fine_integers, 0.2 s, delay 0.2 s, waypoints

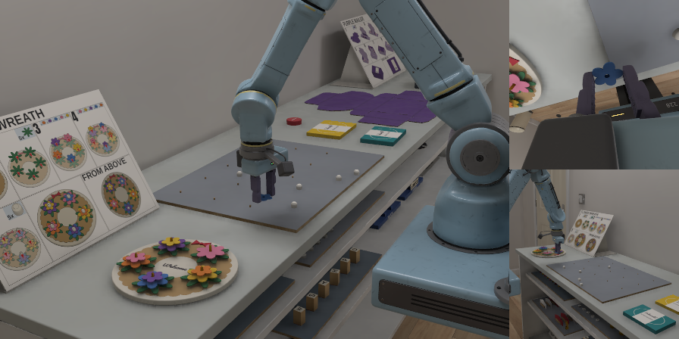R 465 113 77, 0 -2 -100, -18 -98 2, 34. Base. Camera -142 1138 563, 48 -81 -34, -86 -51 -3
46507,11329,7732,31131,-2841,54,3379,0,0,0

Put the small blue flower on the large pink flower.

47281,21450,7719,31154,-2862,45,0,8,-33,-1
